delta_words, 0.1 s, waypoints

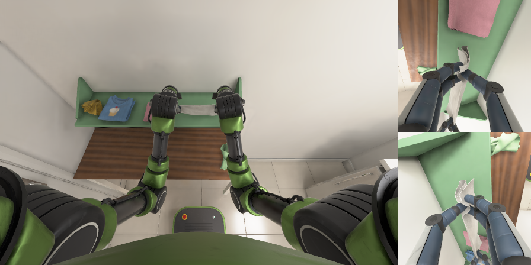R 94 539 478, -5 91 41, -12 40 -91, 0, tips 0 -3 145, 12 8 148, -12 7 148. L -106 539 479, 6 91 41, -11 -41 91, 0, tips 0 2 145, 12 -10 148, -12 -8 148. Base. Camera 1833, 0 85 52, 100 0 0

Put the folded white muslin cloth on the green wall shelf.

R away 80 tipaway 0t500524485i500478489m500477488 L away 70 tipaway 0t500477487i500525488m500522489 B500499500
